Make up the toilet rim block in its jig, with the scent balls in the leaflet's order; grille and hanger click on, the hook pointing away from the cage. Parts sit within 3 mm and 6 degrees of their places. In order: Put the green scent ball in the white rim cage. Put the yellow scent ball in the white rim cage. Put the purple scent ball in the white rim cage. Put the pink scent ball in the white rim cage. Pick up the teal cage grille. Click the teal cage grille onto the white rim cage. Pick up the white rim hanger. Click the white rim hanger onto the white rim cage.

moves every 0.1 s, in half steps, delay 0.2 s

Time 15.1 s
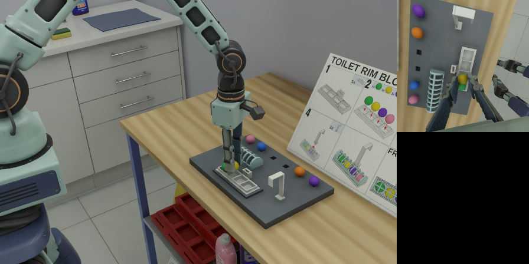C529 R512655483500600499446499416026e457516479

R500512500
hold
R500502502
hold
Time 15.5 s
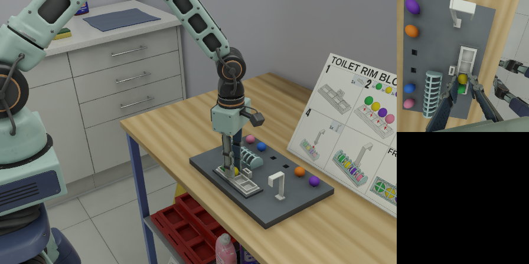C529 R512658483500600499446499416026e459517479

hold
hold
R500500500500500500514
hold
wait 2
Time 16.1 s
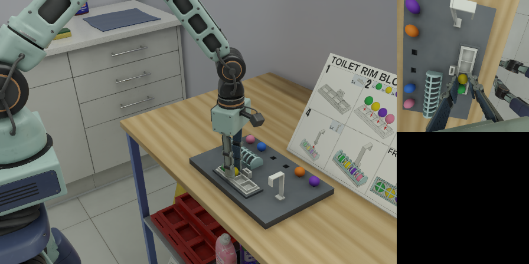C529 R512658483500600499446499416031e459517479

R500496500
R502480500
R509464496
R541464489500504498500
